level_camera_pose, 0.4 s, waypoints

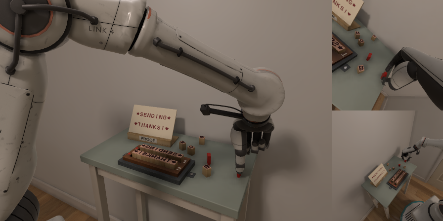R 214 373 562, 1 100 -1, 32 1 95, 12, tips 21 43 176, 22 91 178, 9 62 104, -14 57 93, -31 56 84. Base. Camera 1238, -1 33 94, 100 3 0
R553593391501600499532501595012t500500500i500500500m500500500r500500500l500500500 B500500500

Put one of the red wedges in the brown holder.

R554595391501600500533500594000t500506499i501492499m500499496r500500498l501500497
